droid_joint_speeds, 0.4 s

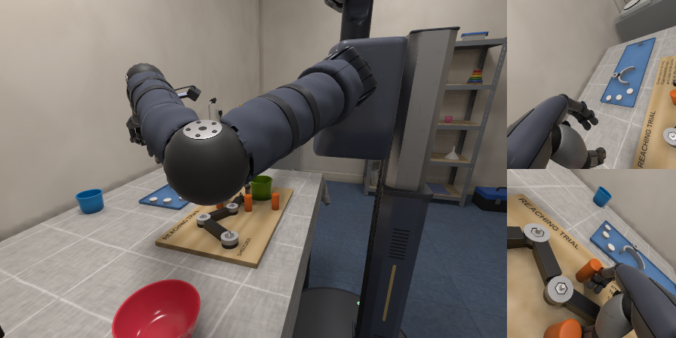R joints 64 24 -105 119 18 -86 101, 407 -16 786, 1 1 -100, 100 9 1, 58, tips 15 10 124, 23 84 125, 6 83 125, -10 41 63, -22 39 59. L joints 52 65 -42 115 80 -63 2, 520 240 1014, 10 -9 -99, -75 64 -14, 35, tips 15 -21 125, 24 -72 126, 6 -72 126, -10 -40 66, -21 -39 60. Torso joints 682. Base. Camera 57 755 1185, 32 -89 -32, -94 -34 -2

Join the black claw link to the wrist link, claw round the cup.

[0.21, 0.23, 0.22, 0.17, 0.32, -0.17, 0.03, 0.39, 0.000, 0.000, 0.000, 0.000, 0.000, 0.000, 0.000, 0.000, 0.000, 0.000, 0.000, 0.003, 0.000, 0.000, 0.000, 0.01, -0.01, 0.00, 0.00, 0.00, -0.01, 0.00, 0.63, 0.000, 0.000, 0.000, 0.000, 0.000, 0.000, 0.000, 0.000, 0.000, 0.000, 0.000, 0.000, 0.000, 0.000, 0.000, -0.001, 0.000, 0.000, 0.000]
